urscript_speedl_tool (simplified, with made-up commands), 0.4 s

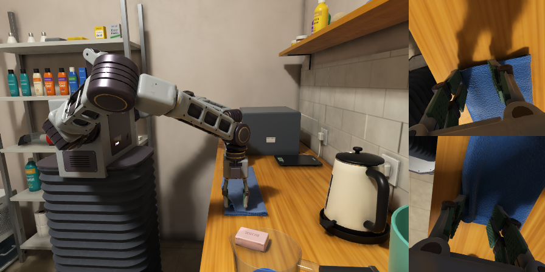R 96 391 785, 0 100 -1, 100 0 -10, 49. L 130 392 1191, 0 100 0, 100 0 -8, 50. Camera 434, -1 21 98, 100 3 0

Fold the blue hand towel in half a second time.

right: speedl(in_tool([0.002, 0.002, -0.058, 0.00, 0.00, 0.00]), a=5)
right: rq_move(143)
left: speedl(in_tool([0.000, 0.000, -0.059, 0.00, 0.00, 0.00]), a=5)
left: rq_move(141)
